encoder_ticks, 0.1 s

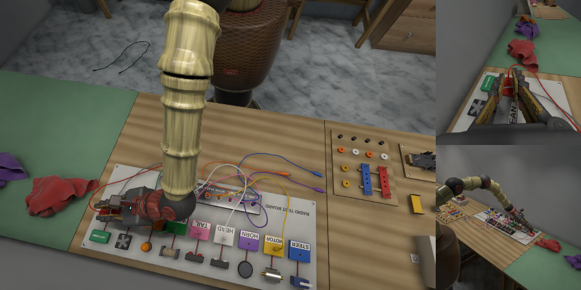R joints 3 67 14 60 -81 58 -46, 811 -274 78, 17 -85 -50, -98 -21 1, 18. Torso joints 285. Base. Camera 817 70 680, -41 -9 -91, -18 98 -1
2082,2809,2212,2726,1132,2711,1527,18,285,0,0,2048

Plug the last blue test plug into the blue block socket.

2061,2763,2221,2765,1153,2714,1533,24,285,0,0,2048
